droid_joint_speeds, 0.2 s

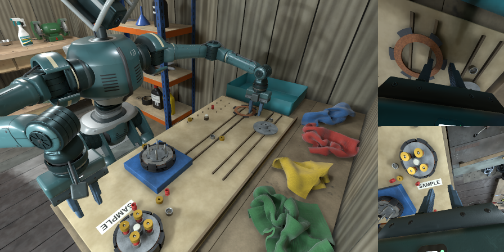R joints 95 63 -85 96 -87 100 -147, 463 -354 164, -1 -1 -100, 0 -100 1, 34. L joints 81 67 -90 74 89 -82 -81, 482 489 34, -1 -1 -100, 100 4 -1, 38. Torso joints 354. Base. Camera 822 -421 567, -54 63 -56, 76 65 -1

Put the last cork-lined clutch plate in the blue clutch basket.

[0.00, -0.01, 0.00, -0.01, 0.00, 0.00, 0.00, 0.69, -0.04, -0.02, 0.00, -0.03, 0.00, 0.04, -0.01, 0.65, 0.000, 0.000, 0.000, 0.00]
